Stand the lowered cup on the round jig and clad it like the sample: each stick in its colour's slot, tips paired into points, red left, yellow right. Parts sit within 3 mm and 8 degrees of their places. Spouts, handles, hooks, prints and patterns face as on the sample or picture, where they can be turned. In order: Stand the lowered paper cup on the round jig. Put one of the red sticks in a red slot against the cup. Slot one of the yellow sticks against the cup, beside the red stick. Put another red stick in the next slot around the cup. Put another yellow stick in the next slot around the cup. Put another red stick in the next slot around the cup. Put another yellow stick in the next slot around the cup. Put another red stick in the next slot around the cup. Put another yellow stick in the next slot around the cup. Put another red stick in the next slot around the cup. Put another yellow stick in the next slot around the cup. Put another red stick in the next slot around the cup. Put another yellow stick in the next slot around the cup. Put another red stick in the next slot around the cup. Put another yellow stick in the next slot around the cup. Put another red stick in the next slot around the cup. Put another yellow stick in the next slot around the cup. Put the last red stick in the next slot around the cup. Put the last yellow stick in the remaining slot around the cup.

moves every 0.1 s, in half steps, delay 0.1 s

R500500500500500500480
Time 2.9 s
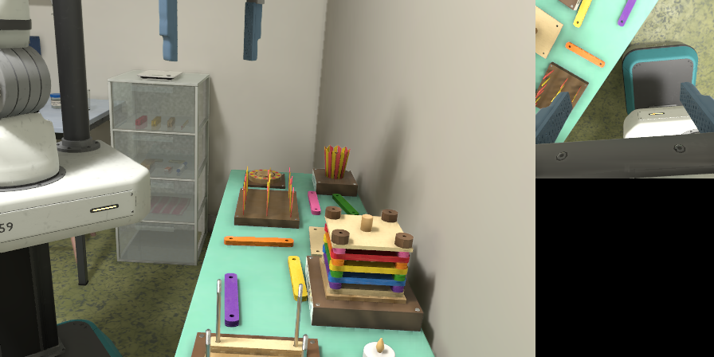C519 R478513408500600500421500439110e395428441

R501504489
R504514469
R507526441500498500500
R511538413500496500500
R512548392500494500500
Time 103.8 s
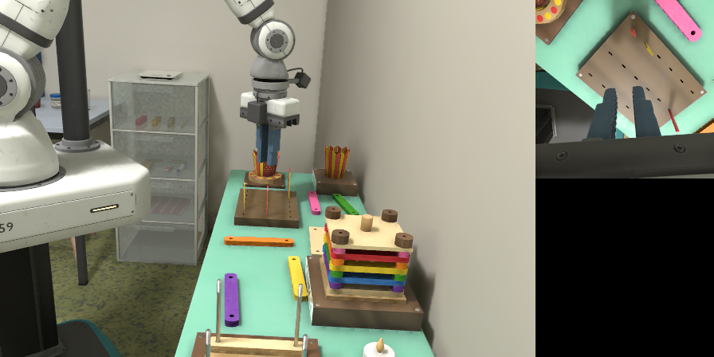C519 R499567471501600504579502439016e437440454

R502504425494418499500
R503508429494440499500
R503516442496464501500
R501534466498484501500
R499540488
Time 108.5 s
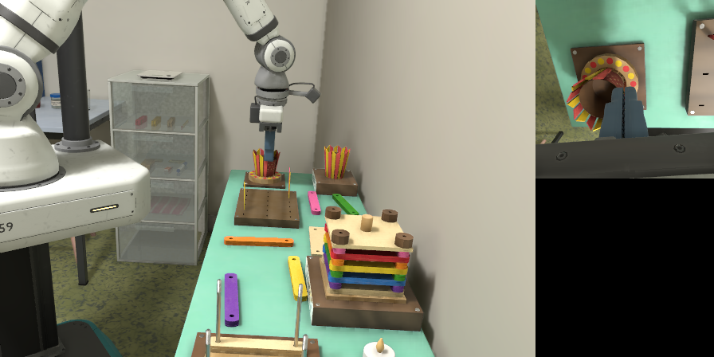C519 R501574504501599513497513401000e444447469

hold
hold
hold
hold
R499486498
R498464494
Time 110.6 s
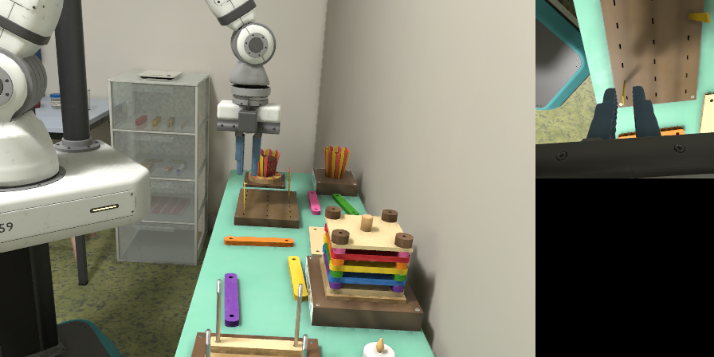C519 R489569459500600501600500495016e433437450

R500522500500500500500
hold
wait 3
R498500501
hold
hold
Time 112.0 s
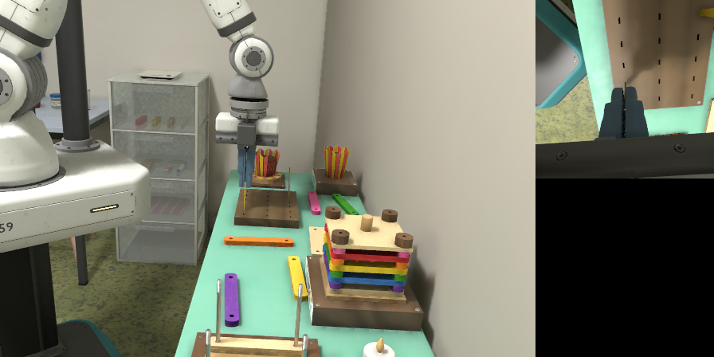C519 R489574459500600500600500497001e436439450

R500454500
R505438516500512500500
R514444545503534500500
R528466577505558503500
R535484600507580505500
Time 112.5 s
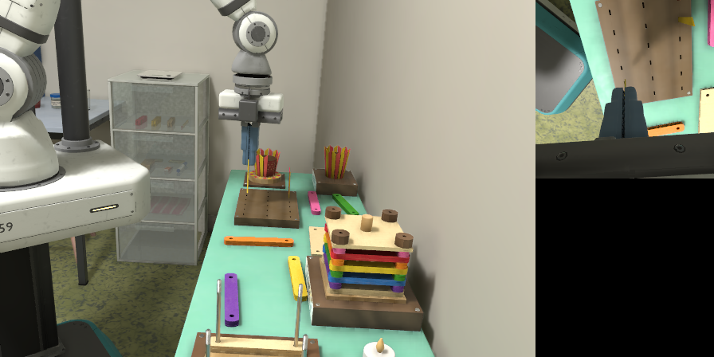C519 R491563464500600502598500482000e429436451

R536496611508594507500
R539502614507600509500
R537504613509598511500
R537506613509592511500
R528520595506572508500
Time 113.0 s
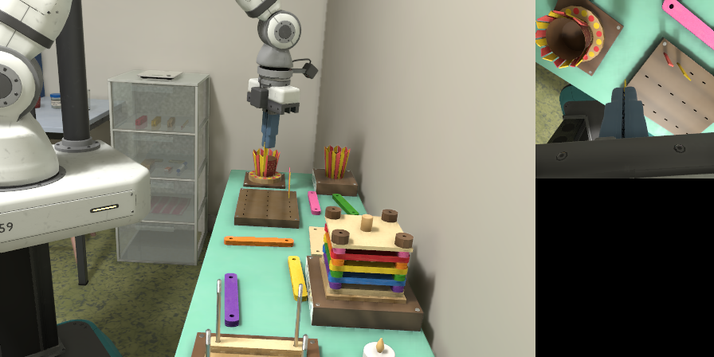C519 R501562492497600509555509417000e437441461

R515540567504540505500
R504544535501516502500
R500524513
hold
hold
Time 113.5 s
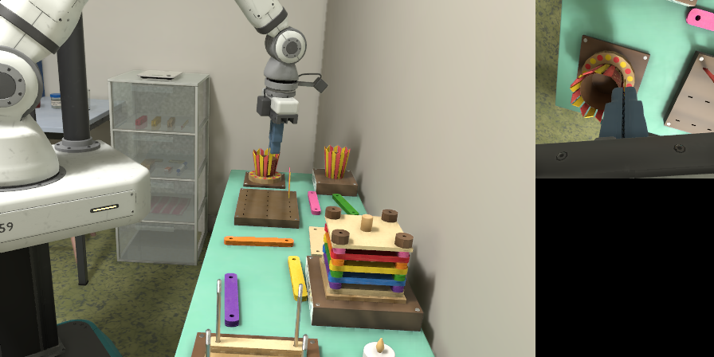C519 R503569504496599511531512406000e444447469

hold
R500500500
hold
R500502503
R499508506
R499512508
R499516506
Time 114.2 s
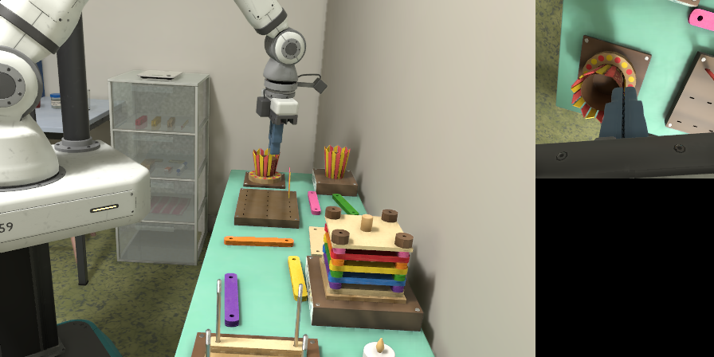C519 R503570505496599512531512406000e444448469

R498518504
R500518503
R500514503
hold
hold
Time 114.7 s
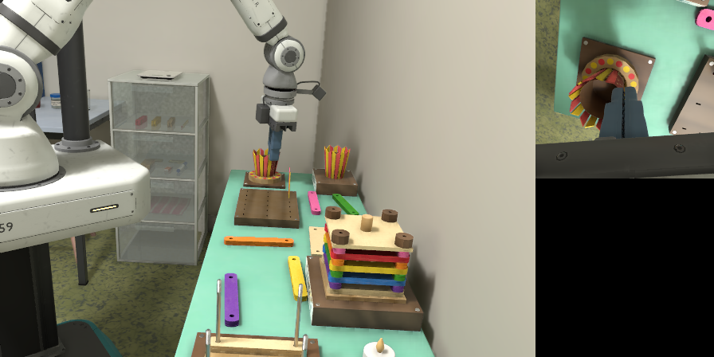C519 R503573505496599512531512406000e446449471

R500500500
hold
hold
hold
R500500500500500500515
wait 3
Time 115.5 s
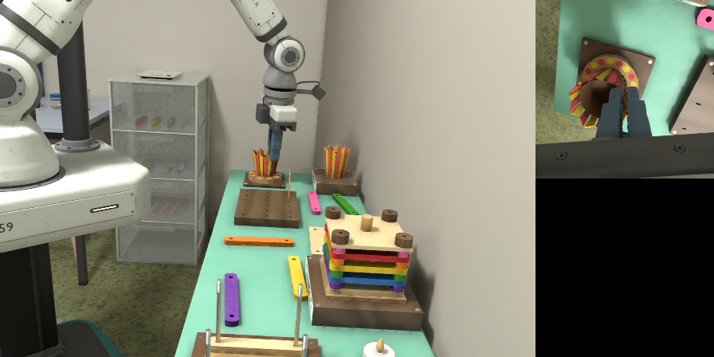C519 R503574505496599512531512406009e446449470

hold
R502484499
R502468496500498500500
R505464484500482497500
R509474470499462496500
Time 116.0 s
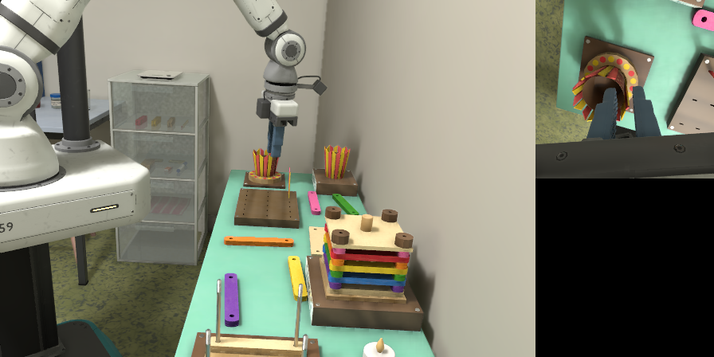C519 R503570505496599512532512406016e445448470

R515488458497440492500
R517496454495424491500
R517500454493414491500
R519500452493412491500
R517500454492412493500
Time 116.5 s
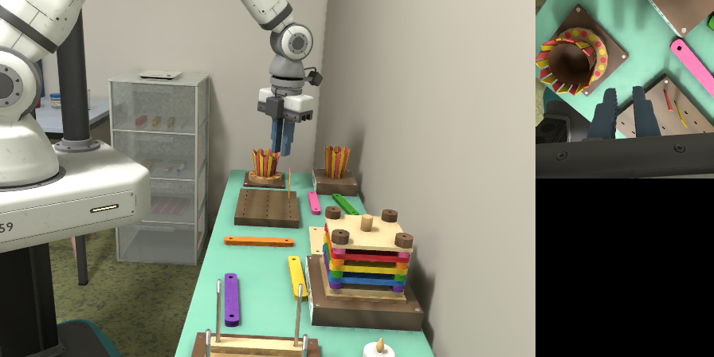C519 R507567494498600506580505441016e444446466

R517500454492414493500
R517506456494430495500
R515512461496452498500
R509526473497474500500
R504536489
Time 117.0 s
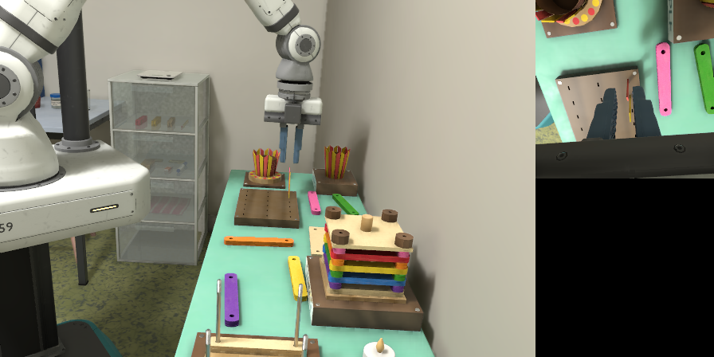C519 R511569483500600501600500495016e446447462

R499530498
R500516500
R500502500
hold
hold
R500498500500500500485
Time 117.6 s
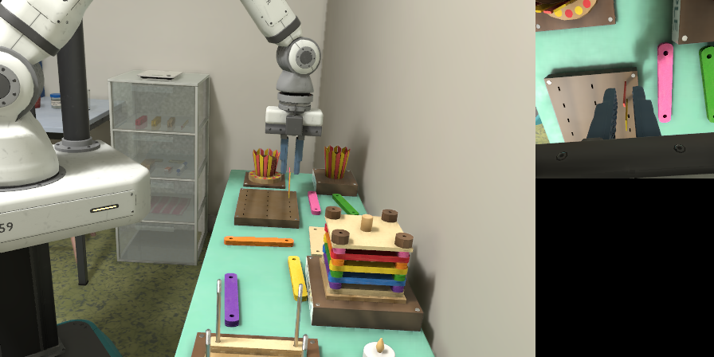C519 R511574483500600500600500497016e449449463

hold
R500500500
hold
R500490500
R500464500
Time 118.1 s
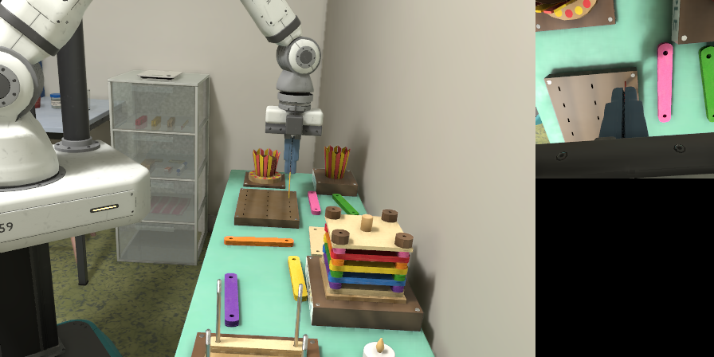C519 R511574483500600500600500497000e449449463

R498444507500508500500
R496446524502528503500
R496466544505554506500
R496490559507576509500
R490508566507588512500
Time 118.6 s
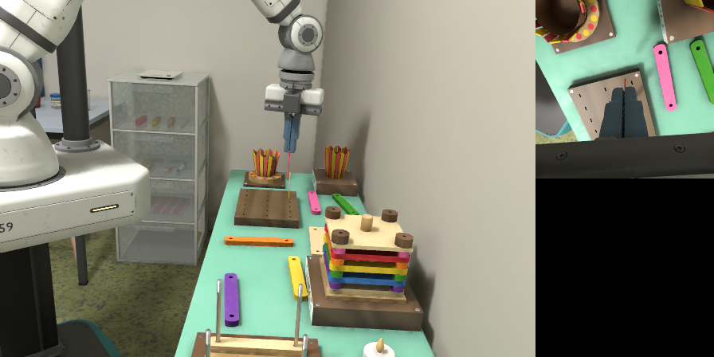C519 R511564489498600503596503472000e444446463

R487516568505590513500
R484520564504578512500
R476522554503548508500
R475522540502522503500
R485512519
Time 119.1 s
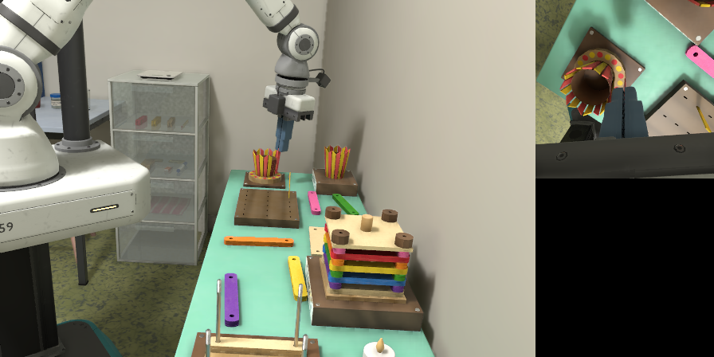C519 R507568504492599510562512423000e447449469

R497504505
hold
R500500500
hold
R498502501
R497508505
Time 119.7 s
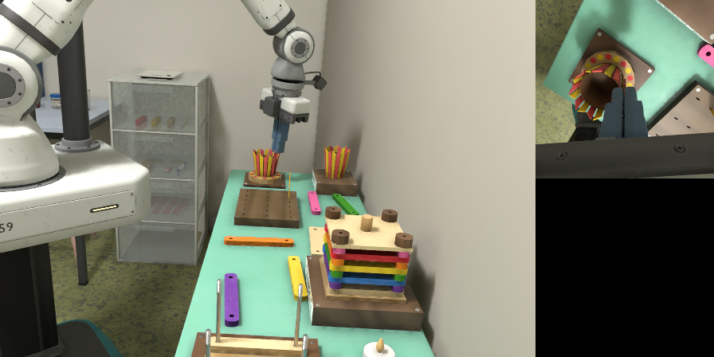C519 R506569506493599510561513422000e447449470

R495514506
R497518505
R500518503
R500516503
R498512501
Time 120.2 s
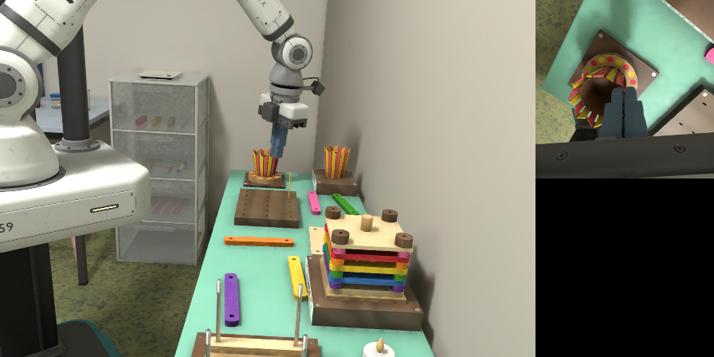C519 R505572507493599510561513422000e448451471

hold
R498512501
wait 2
R498504501
R500498500
R499496498502500499500
R499496498502500496500
R499498498502500496500
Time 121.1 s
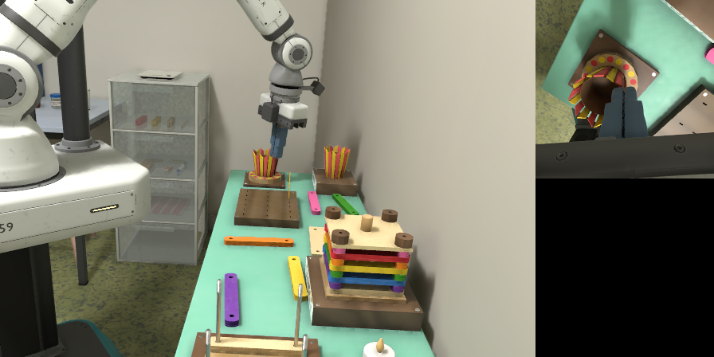C519 R505572507493599511561513422000e447451471

hold
R500500500
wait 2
R500502500
R500504500
R498506501
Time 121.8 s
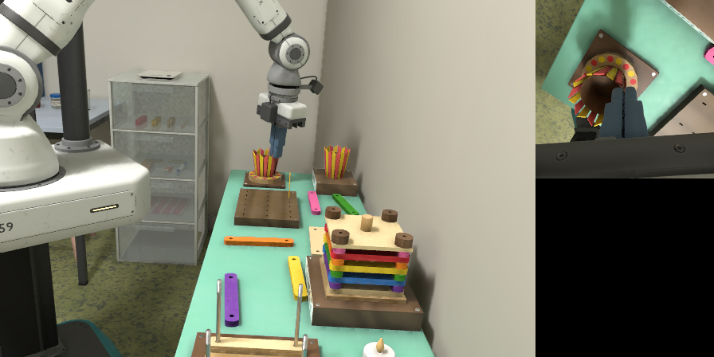C519 R505572506495599511562512422000e447450471

R498508501
R498508501
hold
R500504500
hold
R500500500
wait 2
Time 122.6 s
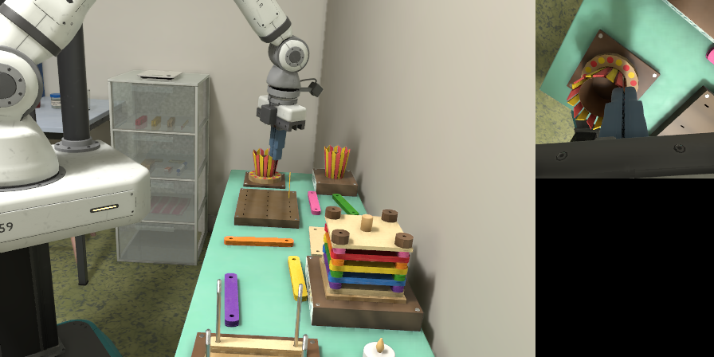C519 R504573507494599511562512422000e447450471

hold
hold
hold
R500500500500500500515
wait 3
R500498500
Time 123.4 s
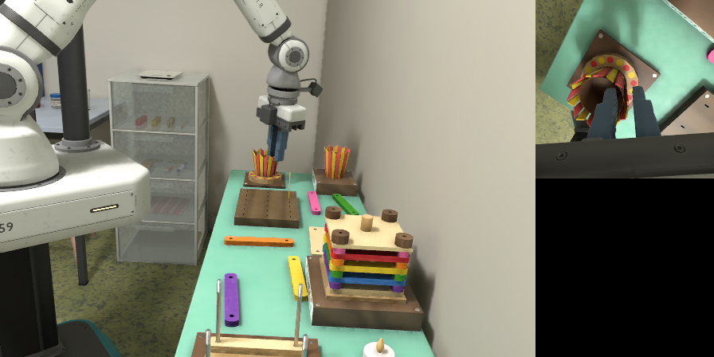C519 R504573507494599511562512422016e447450471

R502480496502498499500
R504456489502494499500
R509456465511474494500
R516476439523448487500
R518496420531432481500
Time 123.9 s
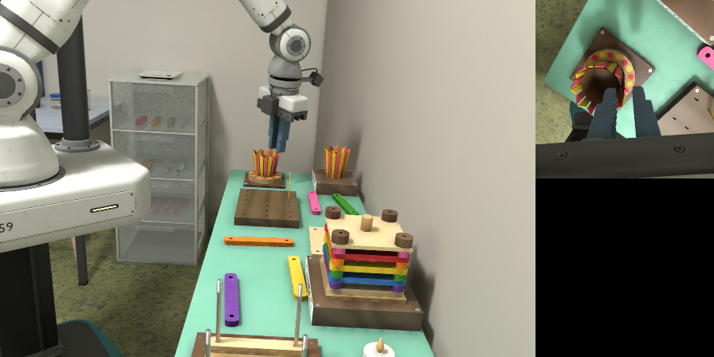C519 R505567504495599514567513427016e444447468

R520498418530428477500
R518500420527428473500
R520500416527430469500
R517508421523440472500
R512526450514464482500
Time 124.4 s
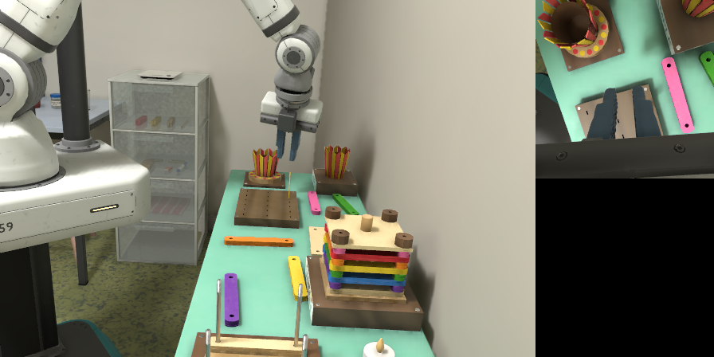C519 R510567483500593537598507481016e446445452

R504538482
R499530498
hold
hold
hold
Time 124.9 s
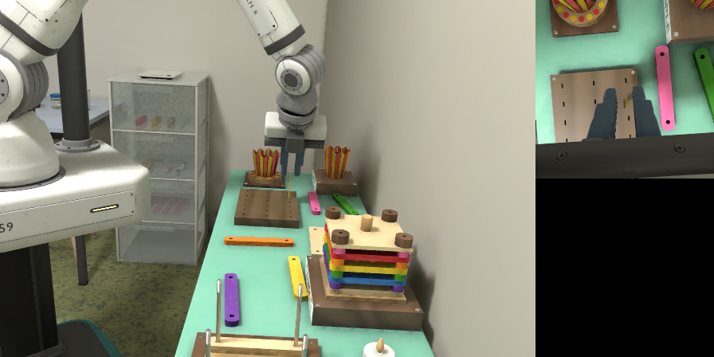C519 R511572477501591542600500497016e451448448

R500500500500500500485
hold
hold
hold
hold
hold
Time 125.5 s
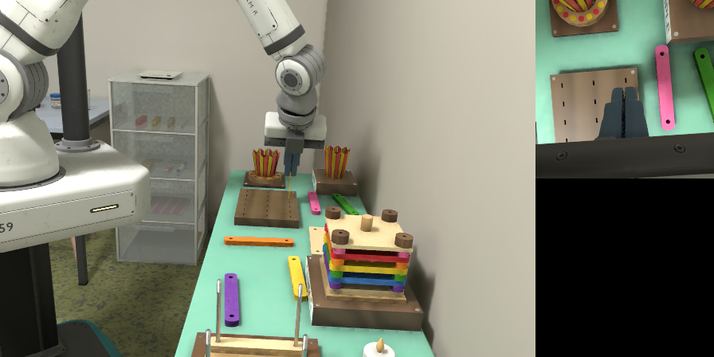C519 R511572477501591542600500497001e451448448

R500492500
R500470500
R499448506500504500500
R500444523502514503500
R500456548503528508500
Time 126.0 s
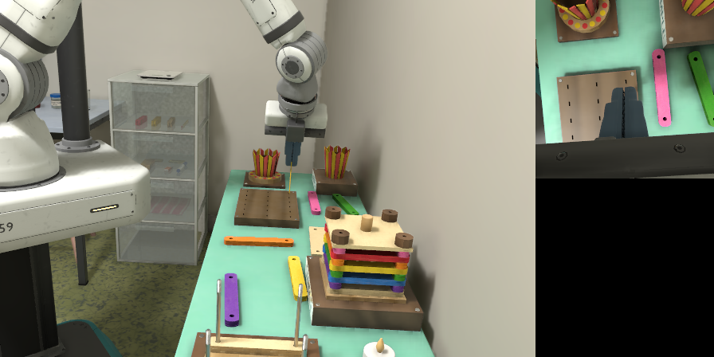C519 R511565477502591542600500495000e447446448

R499482580503544510500
R496502602504554512500
R493514615504556512500
R490518604504548512500
R483524576502530509500
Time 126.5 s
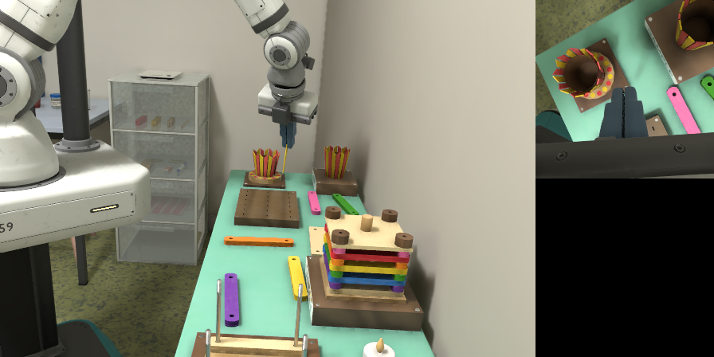C519 R511563500511590543589510456000e442443457

R480526543501514504500
R485516517
R494504505
hold
hold
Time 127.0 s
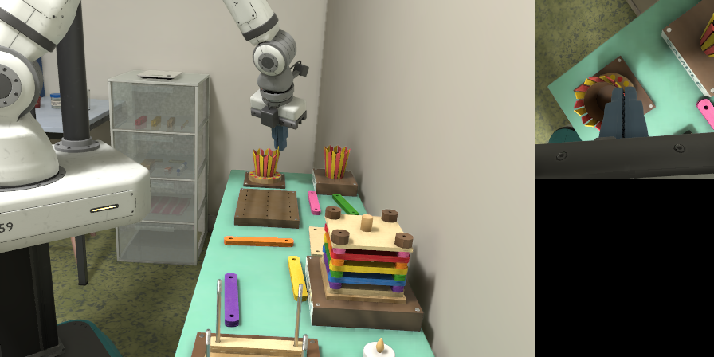C519 R507567508512590542584513448000e442445463

R500500500
R498504501
R495506504
R495508504
R497508502
R498508501
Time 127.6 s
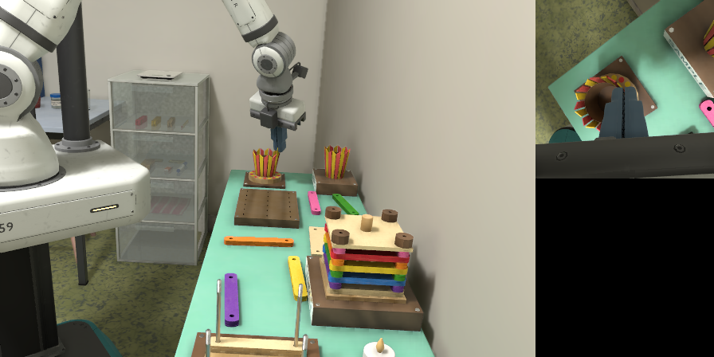C519 R507568509512590542584513448000e443445463

R500506500
R497508500
R498510501
R498510501
hold
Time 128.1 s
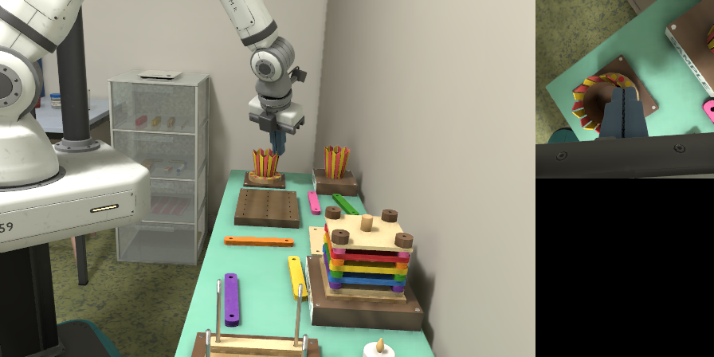C519 R507571509512590542584513448000e444446464

hold
hold
R500500500500500500515
hold
hold
hold
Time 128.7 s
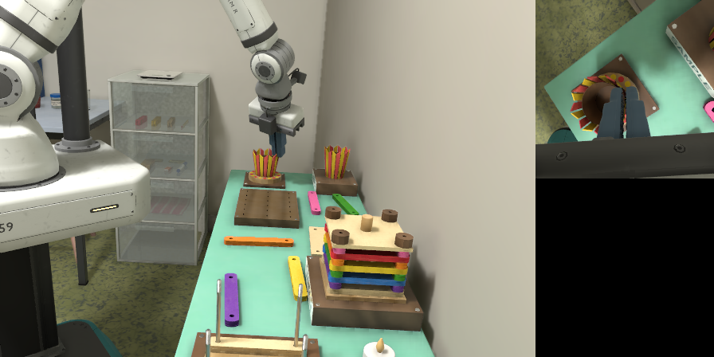C519 R507571509512590542584513448008e444446464

hold
hold
R499498498
R497482492
R492464483497500500540
R480454480485500504540
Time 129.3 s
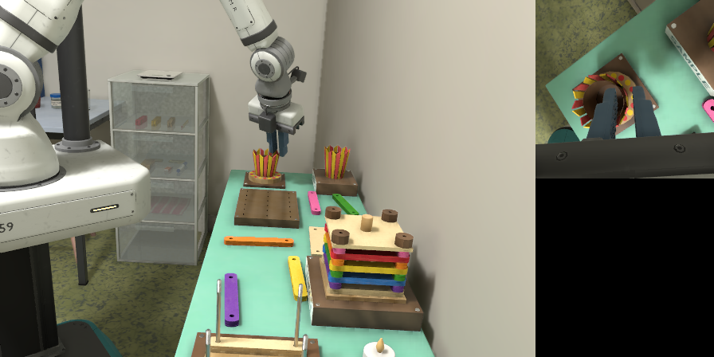C519 R506569508512590542584513448016e444446463

R465454481469500509540
R458454485457500513540
R455462484448500515540
R460472488445500515540
R475486494462500510540
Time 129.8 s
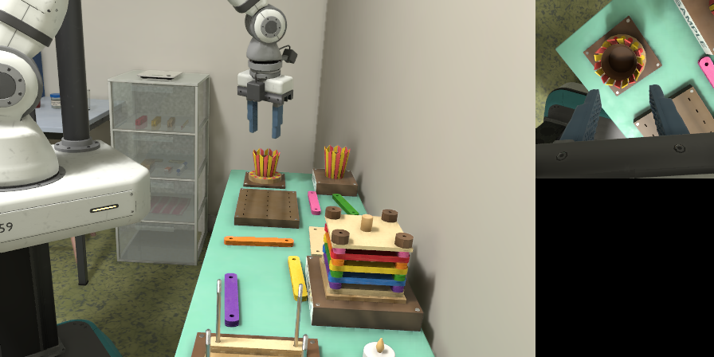C519 R497559504503599512584504446053e433440464

R490494497482502504540
R498498497496502501533
hold
hold
hold
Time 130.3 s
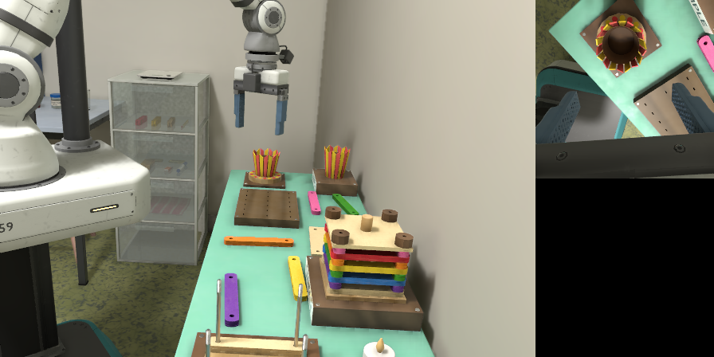C519 R495557503500600500583499445098e432440467

hold
hold
hold
hold
hold
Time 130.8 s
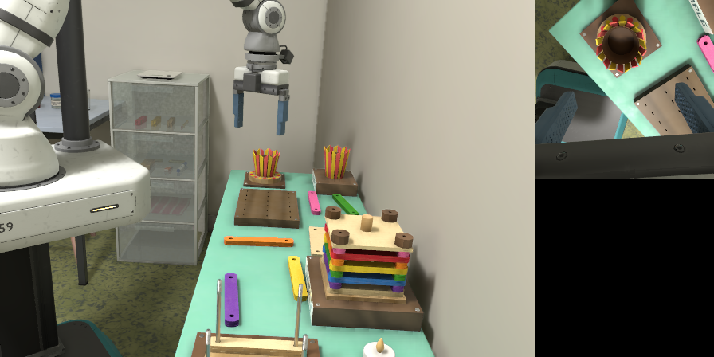C519 R495557503500600500583500445100e432440467

hold
hold
hold
hold
hold
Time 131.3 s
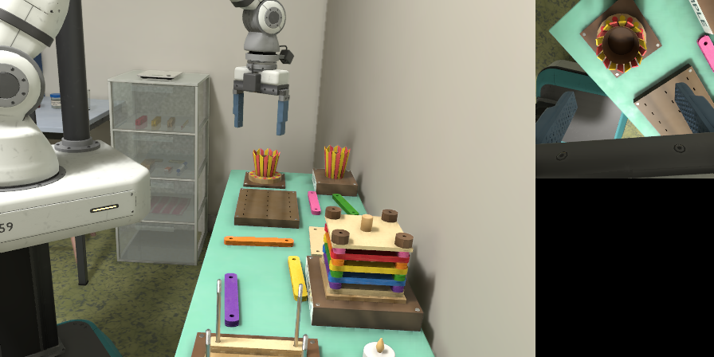C519 R495557503500600500583500445100e432440467

done
